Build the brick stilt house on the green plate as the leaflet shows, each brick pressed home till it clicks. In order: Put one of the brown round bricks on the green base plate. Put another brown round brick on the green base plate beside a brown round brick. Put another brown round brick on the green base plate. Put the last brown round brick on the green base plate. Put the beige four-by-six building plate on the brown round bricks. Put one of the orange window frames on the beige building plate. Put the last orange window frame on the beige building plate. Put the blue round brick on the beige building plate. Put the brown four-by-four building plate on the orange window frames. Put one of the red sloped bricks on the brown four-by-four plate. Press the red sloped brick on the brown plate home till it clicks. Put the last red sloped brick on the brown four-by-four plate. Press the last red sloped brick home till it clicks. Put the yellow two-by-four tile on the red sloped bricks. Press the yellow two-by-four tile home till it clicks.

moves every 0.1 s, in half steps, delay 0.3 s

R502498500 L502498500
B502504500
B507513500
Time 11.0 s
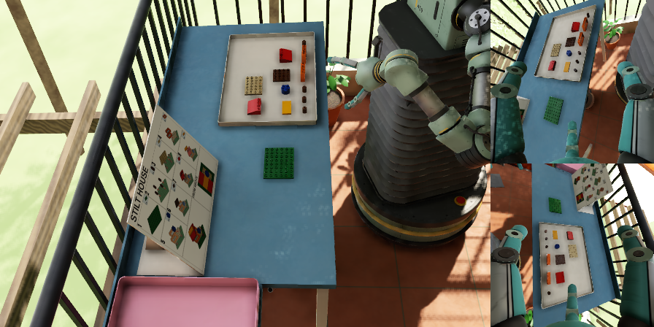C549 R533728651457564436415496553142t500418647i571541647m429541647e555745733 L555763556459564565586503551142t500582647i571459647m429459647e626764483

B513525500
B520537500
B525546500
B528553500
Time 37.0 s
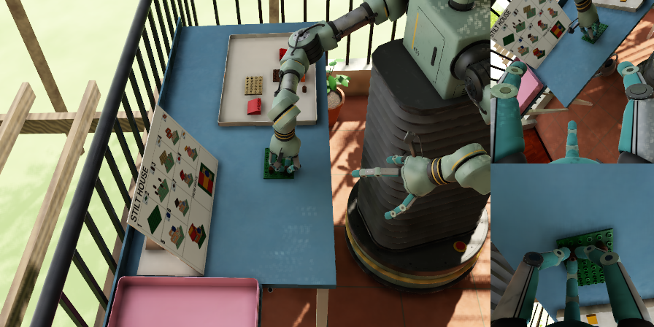C549 R505825527500600501431499573010t500488645i512507646m489506646e526761594 L560763458432564536549502587142t500582647i571459647m429459647e656767431

R502508502m518489488
R502508502
hold
R502502502
R502498502
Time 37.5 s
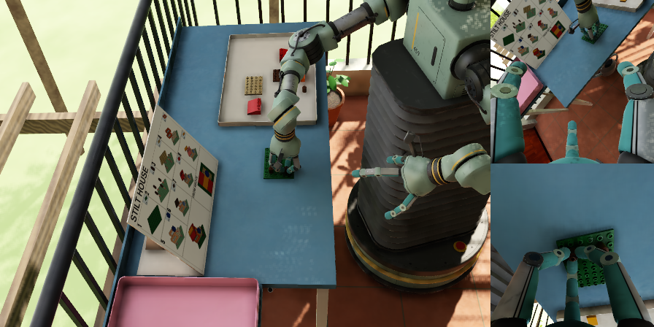C549 R505826527500600501431499573010t500488645i512507646m489506646e526761594 L560763458432564536549502587142t500582647i571459647m429459647e656767431

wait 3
Rt500510495i485492492m514491492
Rt500504499i495497498m505497498
Rt500499500i501500500m499500500
Rt500498500i502501500m498501500
Rt500497499i503501499m497501499
Rt500496500i503502500m497502500
Rt500495500i504503500m496503500
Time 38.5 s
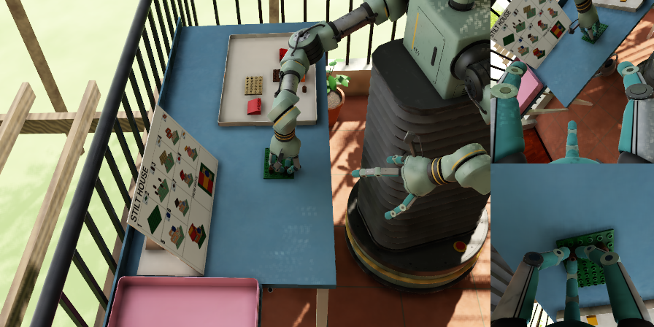C549 R505826527500600501431499573013t500486646i513507646m487507646e526761594 L560763458432564536549502587142t500582647i571459647m429459647e656767431

Rt500496501i503502501
Rt500497501
hold
hold
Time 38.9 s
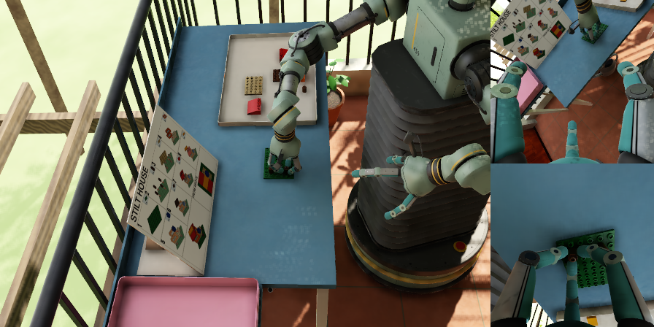C549 R505826527500600501431499573022t500482646i517510646m484509646e526761594 L560763458432564536549502587142t500582647i571459647m429459647e656767431

Rt500499500m499500500
R499492504
R501476504
R503456508
R508434529
R515422556
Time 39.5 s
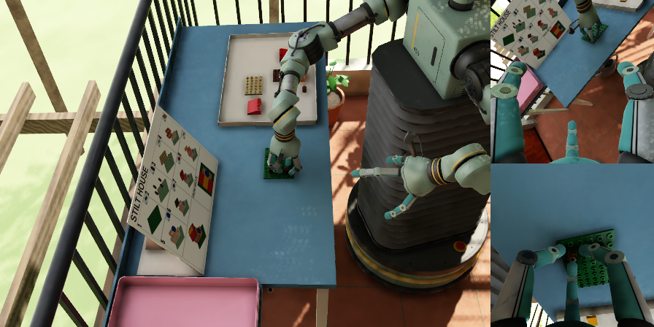C549 R504826527500600501431499573026t500479647i518510647m482510646e526761594 L560763458432564536549502587142t500582647i571459647m429459647e656767431

R520434591e473472597
R527456620e478488620
R530476639e488504640
R534484644
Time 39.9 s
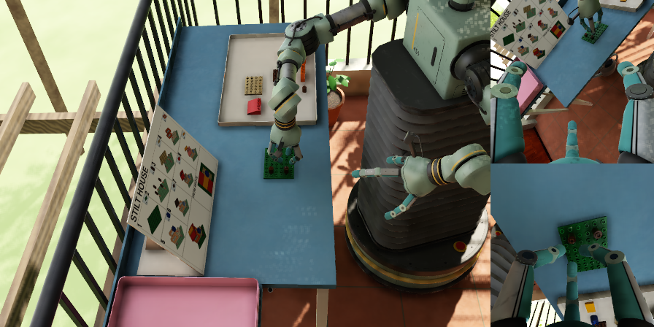C549 R506814534499600501431499572026t500479647i518510647m482510646e522755603 L560763458432564536549502587142t500582647i571459647m429459647e656767431

R534488644
R534490644
R534490644
R533490646
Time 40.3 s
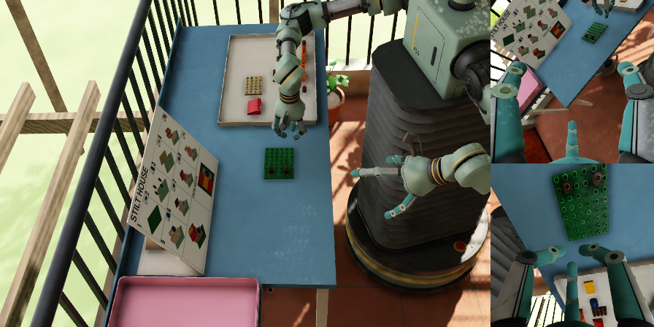C549 R511811557499600500431499573026t500479647i518510647m482510646e520755627 L560763458432564536549502587142t500582647i571459647m429459647e656768431

R533490646e542494639
R533488646
R534488644498500498500
R534488644
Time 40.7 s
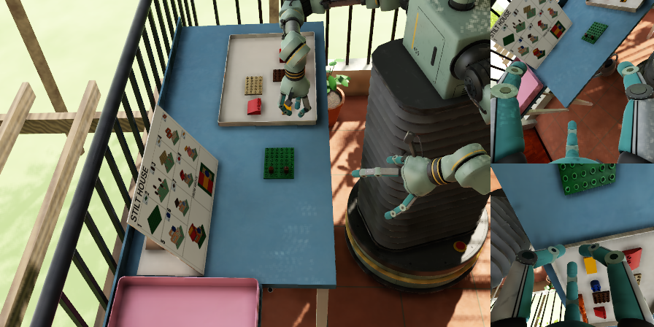C549 R516810581499600500431499573026t500479647i518510647m482510646e525753650 L560763458432564536549502587142t500582647i571459647m429459647e656768431

R532490641
R531492635
R527508615
R521524587
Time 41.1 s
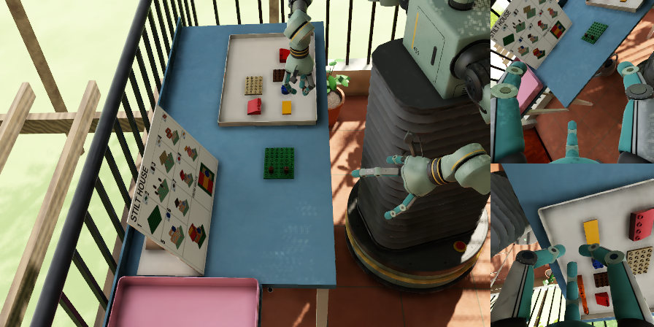C549 R521808604500600499431500573026t500479647i518510647m482510646e537751673 L560763458432564536549502587142t500582647i571459647m429459647e656768431

R513536552
R507538525
R503530508
R502520502
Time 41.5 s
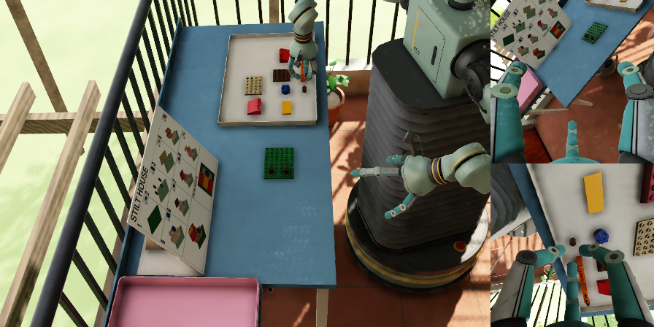C549 R525810619500600499431501572026t500479647i518510647m482510646e547749685 L560763458432564536549502587142t500582647i571459647m429459647e656768431

hold
hold
hold
hold
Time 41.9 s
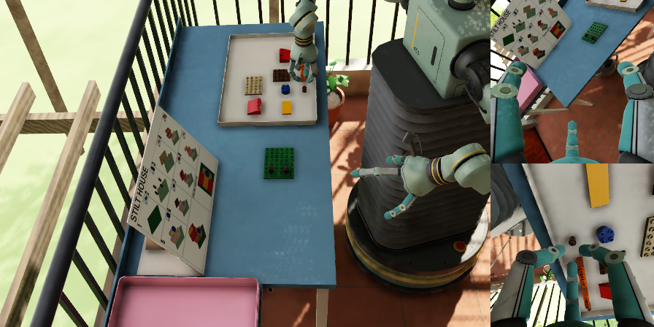C549 R525816621501600500431501572026t500479647i518510647m482510646e549751687 L560763458432564536549502587142t500582647i571459647m429459647e656767431

R501514496500498502500
R499530494
R499540494
R498540498
R500536500
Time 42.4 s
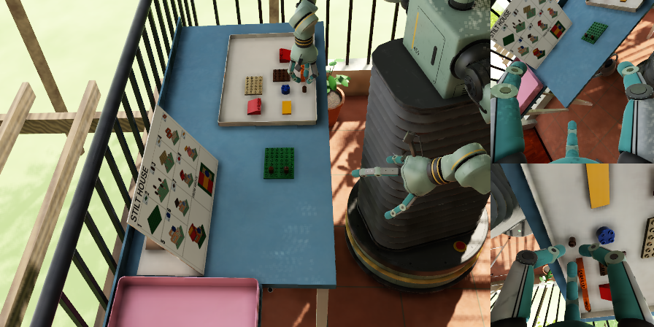C549 R525818621500600500431500572026t500479647i518510647m482510646e549752687 L560763458432564536549502587142t500582647i571459647m429459647e656767431

R502532500
R502522500
hold
hold
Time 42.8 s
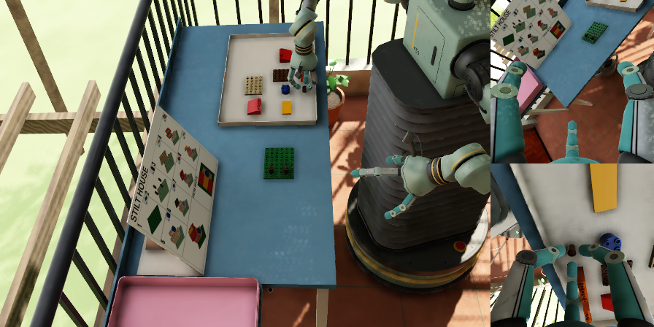C549 R525824620500600500430500572026t500479647i518510647m482510646e549755686 L560763458432564536549502587142t500582647i571459647m429459647e656767431

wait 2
Rt500505500i496497500m504498500
hold
Rt500505500i495497500
Rt500505500i495498500m504498500
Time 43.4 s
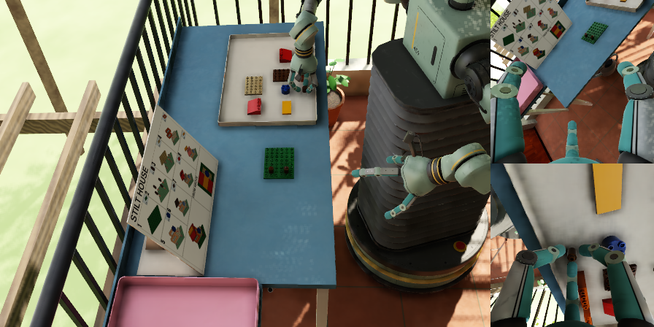C549 R525826620500600500431500572026t500479647i518510647m482510646e549756686 L560763458432564536549502587142t500582647i571459647m429459647e656767431

Rt500505500i495498500m504498500
Rt500505500i495497500
Rt500503498i495497497m504498498
Rt500509495i488493492m511493493
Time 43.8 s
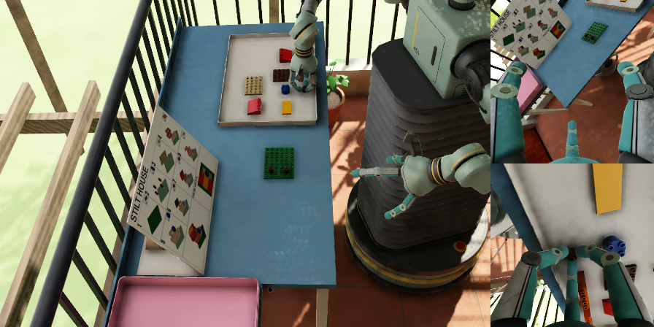C549 R525826620500600500430500572014t500486647i513507647m486508646e549756686 L560763458432564536549502587142t500582647i571459647m429459647e656767431

Rt500514492i481489487m518489488
Rt500515491i480489486m519489487
Ri481489487
hold
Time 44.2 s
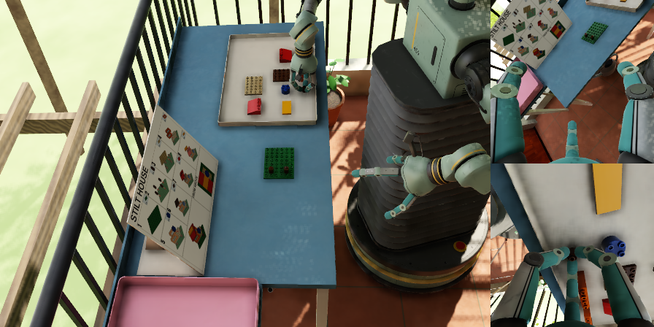C549 R525826620500600500431500572011t500487646i511506646m487507646e549756686 L560763458432564536549502587142t500582647i571459647m429459647e656767431

hold
R502480502
R500460498
R494432483
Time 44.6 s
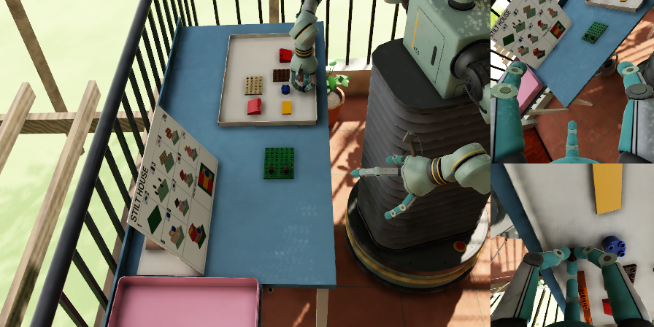C549 R525826620500600500431500572010t500488646i510506646m488507646e549756686 L560763458432564536549502587142t500582647i571459647m429459647e656767431

R485418464
R471430430
R458454402
R451480381
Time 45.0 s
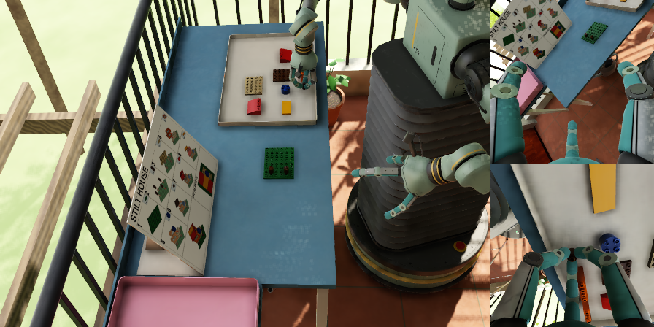C549 R524819619499600500431500572010t500488646i510506646m488507646e547753684 L560763458432564536549502587142t500582647i571459647m429459647e656767431

R448492374
R448496372
R448496372e438514371
R448496372
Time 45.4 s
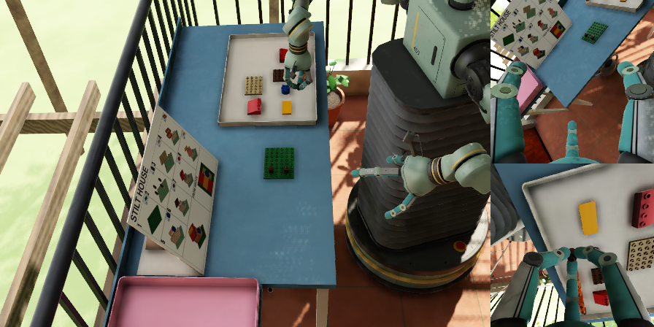C549 R517812603500600500431500572010t500488646i510506646m488507646e534752668 L560763458432564536549502587142t500582647i571459647m429459647e656767431

R446496372
R446496374
R446498374
R448498376
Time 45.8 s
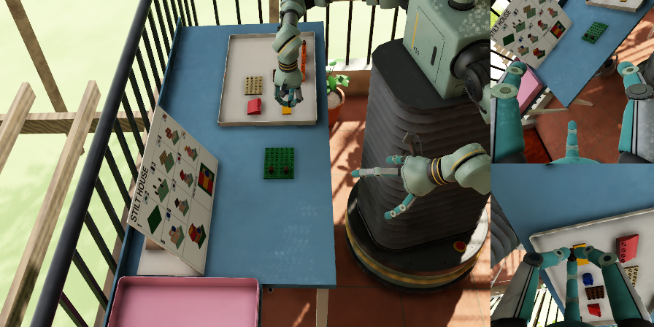C549 R508812582500600500431500572010t500488646i510506646m488507646e524754647 L560763458432564536549502587142t500582647i571459647m429459647e656767431

R451498381
R459508400
R468518423
R480530455e508526441
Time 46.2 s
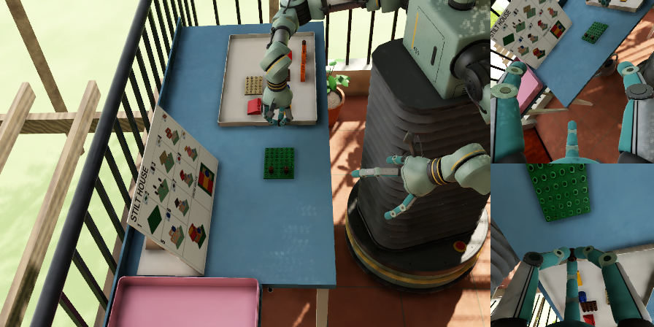C549 R499812560500600500431500572010t500488646i510506646m488507646e520752625 L560763458432564536549502587142t500582647i571459647m429459647e656767431

R491536479
R499528494
hold
R502502502
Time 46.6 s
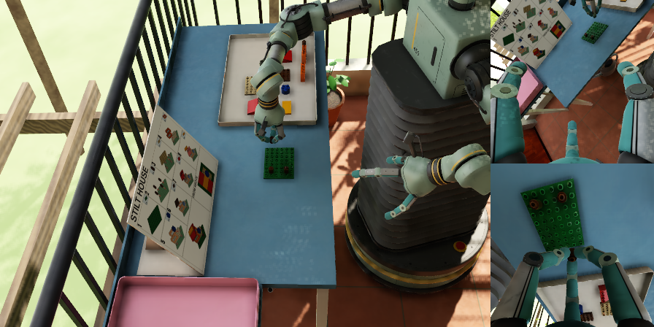C549 R494816548500600500431500572010t500488646i510506646m488507645e520755613 L560763458432564536549502587142t500582647i571459647m429459647e656768431

hold
hold
hold
hold
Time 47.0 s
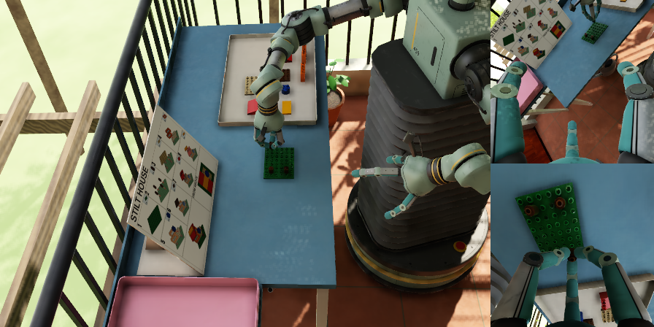C549 R493819547500600500431500572010t500488646i510506646m488507646e521756612 L560763458432564536549502587142t500582647i571459647m429459647e656767431

hold
R503510504
R503520504
R503530504
R501530504
R502524502
R502514502
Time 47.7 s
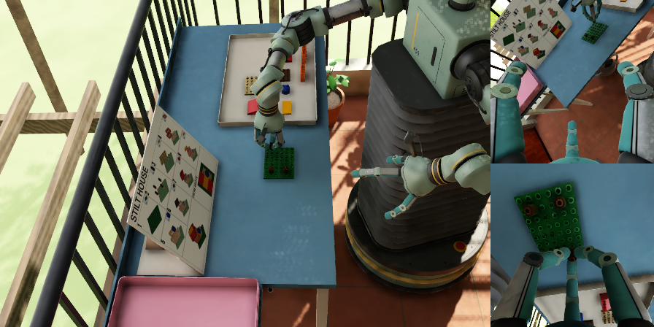C549 R494820547500600500430500572010t500488646i510506646m488507645e521757613 L560763458432564536549502587142t500582647i571459647m429459647e656768431

R502506502
R502502502
hold
hold
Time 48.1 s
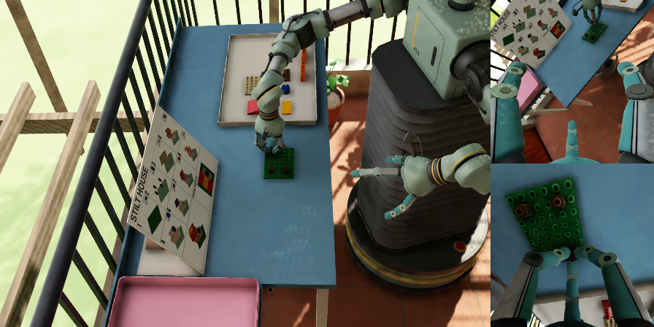C549 R494825547500600500430500572010t500488646i510506646m488507645e522760612 L560763458432564536549502587142t500582647i571459647m429459647e656768431

hold
R502502502
R502504502
R502508502
R502510502
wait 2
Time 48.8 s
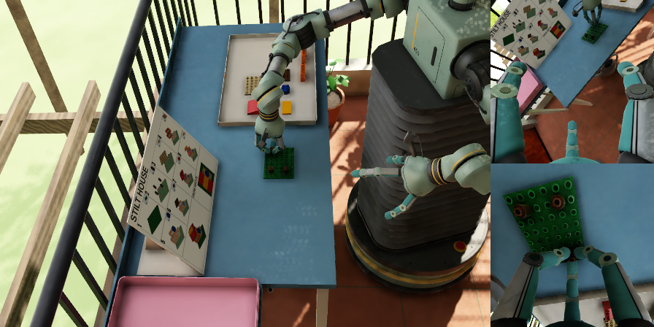C549 R494825547500600500431500572010t500488646i510506646m488507645e522761612 L560763458432564536549502587142t500582647i571459647m429459647e656768431

R502502502
R502498502
hold
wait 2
Rt500511495i486492491m514492492
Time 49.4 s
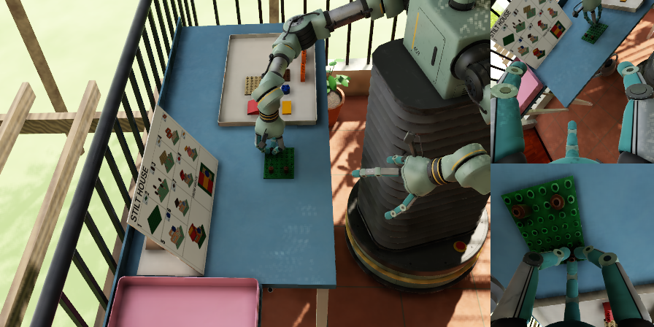C549 R494826547500600500431500572010t500488645i510506646m488507645e522761612 L560763458432564536549502587142t500582647i571459647m429459647e656767431

Rt500504499i495497498m505497498
Rt500499500i501500500m499500500
Rt500498500i502501500m498501500
Rt500497499i502501499m497501499
Rt500496500i503502500m497502500
Rt500495500i506504500m496503500
Ri505503501m498502501
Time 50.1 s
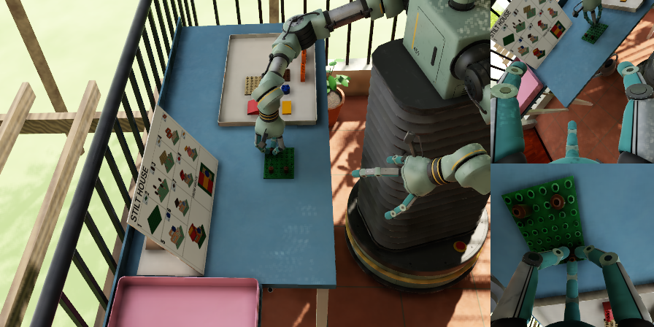C549 R494826548500600500431500572014t500485646i512507646m486508646e522761612 L560763458432564536549502587142t500582647i571459647m429459647e656768431

Rt500497501
Rm499500501
R500494502
R502476502
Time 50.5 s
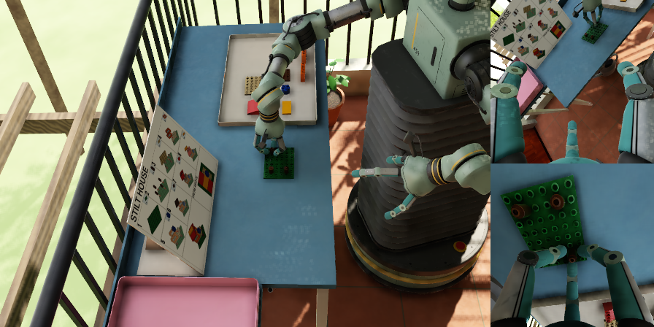C549 R494826547500600500431500572023t500481646i517510646m483510646e522761612 L560763458432564536549502587142t500582647i571459647m429459647e656768431

R503456508
R508432529500502500500
R515422558502504500500
R524436592500506500500
R531460621500506500500e504490622
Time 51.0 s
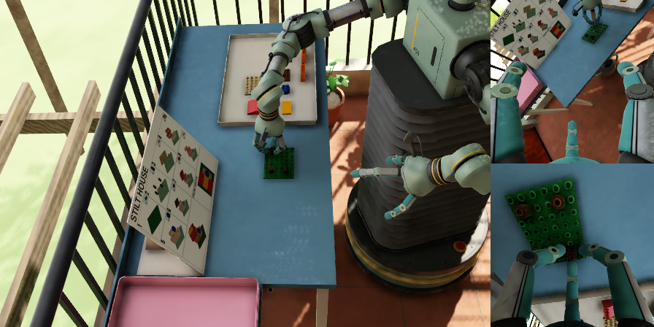C549 R494823548499600500430500572026t500479647i518510647m482510647e521759613 L560763458432564536549502587142t500582647i571459647m429459647e656768431

R536482638500508498500
R538490642500508498500
R538492642500508498500
R538492642500508500500
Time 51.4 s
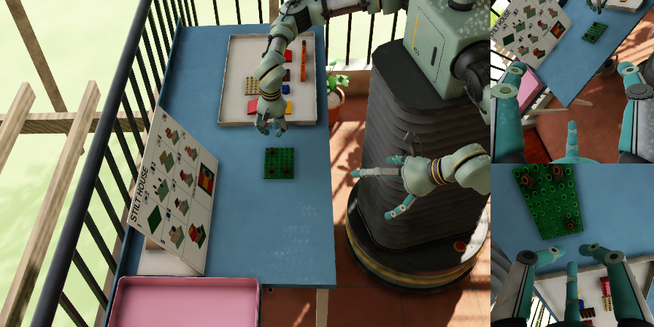C549 R497813560499600500432499574026t500479647i518510647m482510647e520753627 L560763458432564536549502587142t500582647i571459647m429459647e656768431

R538492644500508500500
R538492644500508500500
R538492644500506498500
R538492644500506498500
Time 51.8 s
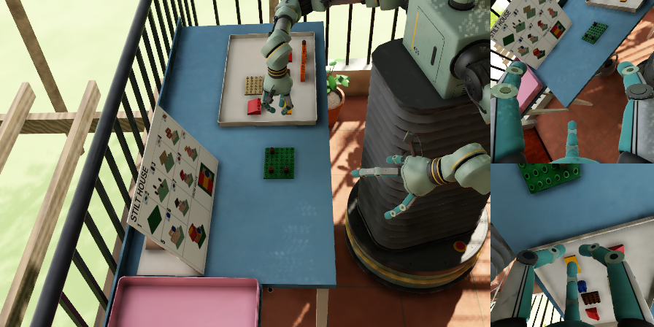C549 R503812586499600500436500577026t500479647i518510647m482510647e527753656 L560763458432564536549502587142t500582647i571459647m429459647e656768431

R538492642500508498500
R538492642500508500500
R538492642500508500500
R536492644502508500500
